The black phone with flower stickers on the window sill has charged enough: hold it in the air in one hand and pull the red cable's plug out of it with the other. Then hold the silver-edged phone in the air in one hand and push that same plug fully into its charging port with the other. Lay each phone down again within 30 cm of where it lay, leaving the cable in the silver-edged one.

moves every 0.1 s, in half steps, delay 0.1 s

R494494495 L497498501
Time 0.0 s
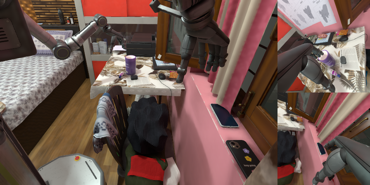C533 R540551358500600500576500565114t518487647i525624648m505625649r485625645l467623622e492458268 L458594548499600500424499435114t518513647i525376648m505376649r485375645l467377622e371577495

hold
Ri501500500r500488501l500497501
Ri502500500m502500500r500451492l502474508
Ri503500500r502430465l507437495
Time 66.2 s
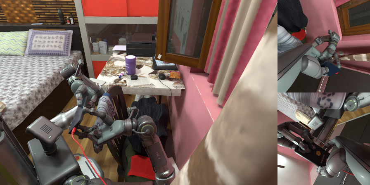C533 R445597357424436496436576489072t518519648i528609649m507608649r488551567l474550561e527684332 L441597375509494401426433497004t519456648i527434649m506434649r485434645l467438630e427653471

Rt500499500i500501500m500501500
hold
Ri500501500m500501500
Rt501500500i500501500
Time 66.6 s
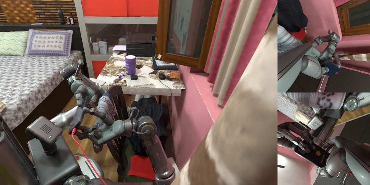C533 R445597357424436496436576489076t518516648i528610649m507610649r488551567l474550561e527684332 L441597375509494401426433497004t519456648i527434649m506434649r485435645l467439630e427653471

Rt500498500i500503500m500503500
Rt500492500i500507500m500507500r500499502l500499502
R497498501t500485500i500509500m500510500r500500505l501498506 L497498501498502499500t503464483i496520491m500512494r500503499
Rt500483500i500508500m500510500r500499504l500499505
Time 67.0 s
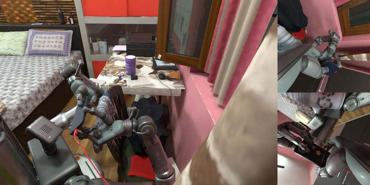C533 R445597356423436496436576490082t518514648i528614649m508613649r488551567l474549561e527684332 L441597375509494401426433497004t519456648i527434649m506435649r485436644l468439629e427653471

Rm500505500r500498507l500499503
Rt500495500m500501500l501498504
Ri500499500m500498500r500500504
Ri500498500m500497500r500500502l501499503
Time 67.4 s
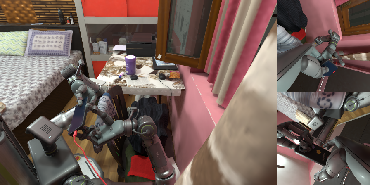C533 R445597357423436496436576490107t518497648i528622649m508622649r488549575l474547567e527684332 L441597375509493401426433498004t519456648i522433649m505436648r485438643l468439629e427653471

Ri500498500m500497500r500500502l500500502
Ri500498500m500497500 Lt502464483
Ri500497500m500497500r500499502
Ri500497500m500497500
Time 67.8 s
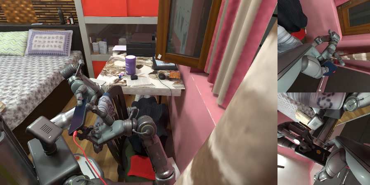C533 R445597357423436496436576489104t518498648i528620649m508619649r488549578l474546570e527684332 L441597375509493401426433498004t519456648i522433649m505436648r485438643l468439629e427653471

Ri500497500m500497500
Ri500498500
Ri500498500
Ri500498500
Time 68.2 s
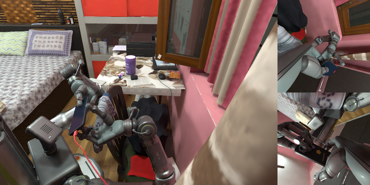C533 R445597357423436496436577489100t518498648i528616649m507616649r488548579l474546570e527684332 L441597375509493401426433498004t519456648i522433649m505435648r485438643l468439629e427653471

Rm500499501
L496498500500500500500t501464483i502522490
hold
Li499520491
Rm500499500 Li492514494m500511495
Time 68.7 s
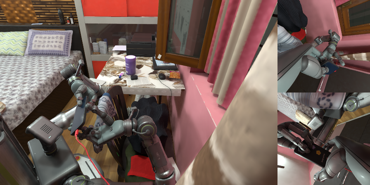C533 R445597357423436496436576489099t518498648i528614649m507615650r488548579l474546570e527684332 L440597375509494401426433498004t518458648i532436648m505435648r485435644l468439629e427653471

hold
Lt503462483i495517493
hold
Lt504463483i498519491
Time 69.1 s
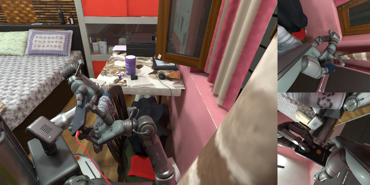C533 R445597357423436496436576489099t518498648i528614649m507615650r488548579l474546570e527684332 L441597375509494401426433498005t516457648i525434649m504435649r485436644l468439629e427653471

Ri500499500
hold
hold
Ri500498500
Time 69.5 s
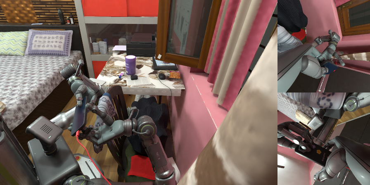C533 R445597357423436496436576489099t518498648i528614649m507615650r488548579l474546570e527684332 L441597375509494401426433498004t517456648i524434649m504435649r485436644l468439629e427653471

hold
hold
hold
hold
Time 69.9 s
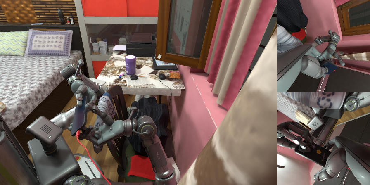C533 R445597357423436496436576489099t518498648i528614649m507614650r488548579l474546570e527684332 L441597375509494401426433498004t517456648i524434649m504435649r485436644l468439629e427653471

hold
hold
hold
hold
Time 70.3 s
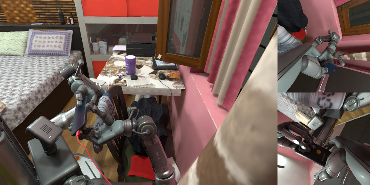C533 R445597357423436496436576489099t518498648i528614649m507614650r488548579l474546570e527684332 L441597375509494401426433498004t517456648i524434649m504435649r485436644l468439629e427653471

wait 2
Ri500498501
R499500502
R502504501
R507508503
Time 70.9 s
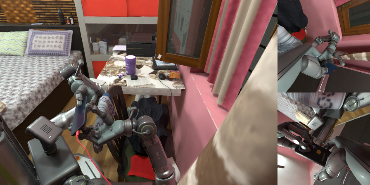C533 R445597357423436496436576489099t518498648i528614650m507614650r488548579l474546570e527684332 L440597375509494401426433498004t517456648i524434649m504435649r485436644l468439629e427653471

R512516503 Lt505464483i500520492m501513494
R519522502
R524528500
R528530497i500501499
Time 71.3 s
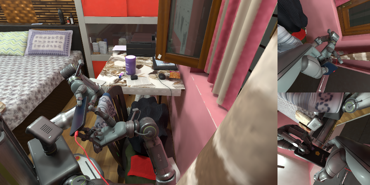C533 R447600357424436496436576489098t518498648i528612650m507614650r488548579l474546570e527686330 L440597375509494401426433498004t517457648i525433649m503435649r485437644l468439629e427653471

R524528495
R519520497
Ri500501500
hold
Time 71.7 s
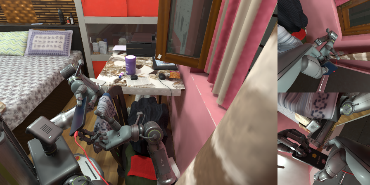C533 R451604356423436496436576489098t518498648i528613649m507614650r488548579l474546570e527690325 L440597375509494401426433498004t517457648i525433649m503435649r485437644l468439629e427653471

hold
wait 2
Rt499499500i498502500m499491499
Rt500495500i495506500m498470489
Rt500492499i492508499m499446465
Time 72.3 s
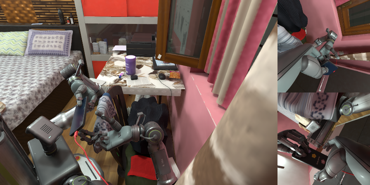C533 R452604356423436496436576489097t518497648i527615649m507609649r488548579l474546570e527690325 L440597375509494401426433498004t517457648i525433649m503435649r485437644l468439629e427653471

Rt500491499i492507499m501450447
Ri495504499
Lr500501500
Rm500497492
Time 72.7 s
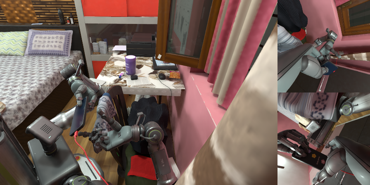C533 R452604356423436496436576489084t518487647i519624648m507553596r488548579l474546570e527690325 L440597375509494401426433498004t517457648i525433649m503435649r485437644l468439629e427653471

Rm500499493
Rt500501500
R499498497498502499500t500504501i499496501
R502498495t500507501i499493501 L497500503
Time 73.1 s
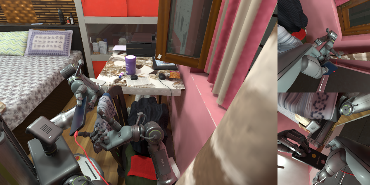C533 R452604356423436496436576489082t518488647i518624648m507552589r488548579l474546570e527690325 L440597375509494401426433498004t517457648i525433649m503435649r485437644l468439629e427653471

R506496492496504498500t500509501i500490501 L498498504501498498500
R508494486495506498500t500511500i500490500 L502498505500496496500
R509492484493508497500t500511500i500490500 L504496506500494496500
R510492483491508496500t500511500i500490500 L504496506500494496500
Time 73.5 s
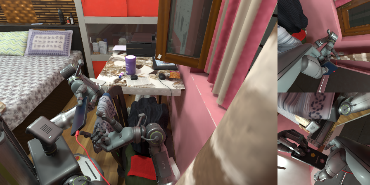C533 R453604355423436500437577489064t518499648i518611649m507552588r488548579l474546570e526690321 L441597376510494401425434496004t517457648i525433649m503435649r485437644l468439629e427653471

R512492483491508496500t500510499i500490498 L506496507500494496500
R514492484493508497500t500510495i500489492 L506496507500494496500
R514492482493508497500t500511487i500490487 L508496508
R514494482493508497500t501511482i501491483 L508496508499494497500
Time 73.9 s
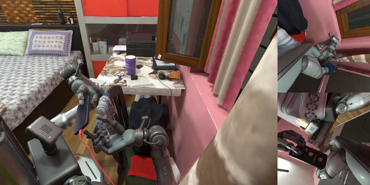C533 R456603352422438506438577489043t518513645i518596644m507552588r488548579l474546570e524688315 L442597377513494401424435494004t517457648i525433649m503435649r485437644l468439629e427653471

R514492482492508499500t501506487i502491488 L508496508500494496500t504464484
R514494484493508497500t501506492i502491494 L506498507500494496500i498521491m502513494
R514492484493508497500t501507497i501496499 L506498507502494496500
R514492484493508497500t500504498i500496500 L506496505500494496500
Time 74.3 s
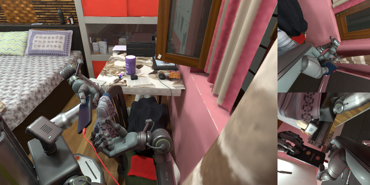C533 R458603350421439513438578488027t519524629i520585630m507552588r488548579l474546570e522687309 L444597378516494402423437491004t517457648i525434649m503436648r485437644l468439629e427653471

R514492484493508497500i500497500 L506496505500494496500
R515492485493508497500 L506496505500494496500
R515492487493508497500t501503500 L506496507
R516492488493508497500t500502500i500498499 L508496508500494496500
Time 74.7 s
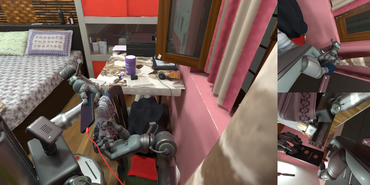C533 R461602348421441519439578488022t519527628i520581630m507552588r488548579l474546570e520685305 L446597379519494402422438488004t517457648i525434649m503436648r485437644l468439629e427653471

R513492490492508494500t501500500i500499500 L508496508
R514492493492508494500t500502500 L506498507500494496500
R513492495492508494500t500503499i500498499r500500499 L506498505500494496500
R514490498492508494500t499500500i500501500r499500500 L506496505500494496500
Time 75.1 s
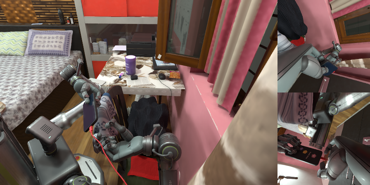C533 R464601346421445525440579487019t520529628i520580630m507551588r488548579l474546570e519684304 L448597380522494403421440486004t517457648i525434649m503436648r485437644l468439629e427653471

R513490499492508492500t500501500i500501500r499500500 L506496505500494496500
R512490503492508492500r500500501 L506496507500494496500
R512490503491508491500 L506496507500494496500
R512490503490508493500 L506496505
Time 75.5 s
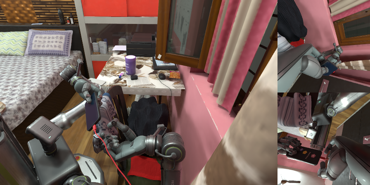C533 R466600346420449531443581486018t520531628i520581629m507551588r488548579l474546570e519682306 L449596381525494403421442483004t517457648i525434649m503436648r485437644l468439629e428654471

R510492502492506494500 L506496505499496497500
R507492503494506495500 L505498504499496497500t503464483m503513493
R505494502r500500499 L503498503499496497500
hold
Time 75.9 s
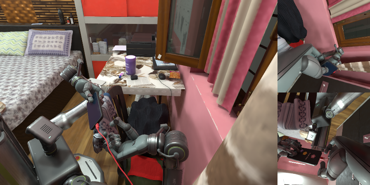C533 R468599347419453536445582484018t520531628i520581629m507551588r488548579l474546570e520679309 L451596382528494404420443481004t518457648i525434649m505436648r485437644l468439629e428654471

Lm500512494
hold
hold
hold
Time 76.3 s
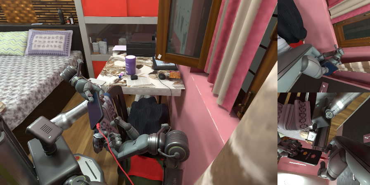C533 R469599347419453537445582484018t520531628i520581629m507551588r488548578l474546570e520679310 L451596382528494404420443480004t517457648i525434649m506435648r485437644l468439629e428654470

hold
hold
hold
hold
